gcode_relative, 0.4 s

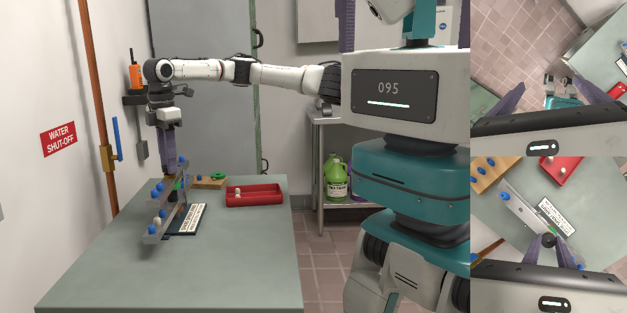R 466 -446 157, 0 0 -100, -5 100 0, 35. L 381 205 456, 0 -1 -100, 29 -96 0, 128. Base. Camera 787 524 459, -46 -85 -27, -87 49 -6

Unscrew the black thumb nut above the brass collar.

T1 G91 G1 X-1.0 Y0.0 Z0.3 A-0.1 B0.0 C47.4 S24.9
